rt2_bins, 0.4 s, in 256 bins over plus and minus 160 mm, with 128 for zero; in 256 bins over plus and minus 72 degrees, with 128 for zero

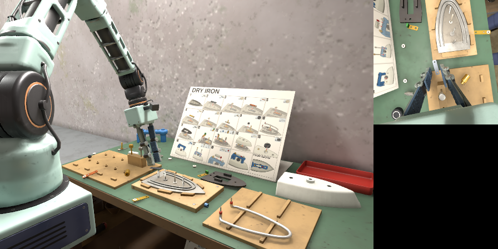R 476 148 888, 2 -29 -96, -99 -17 3, 27. Base. Camera -108 -480 1204, 75 62 -23, 63 -78 -2

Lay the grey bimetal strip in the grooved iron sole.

0 128 128 116 130 128 128 204 128 128 128
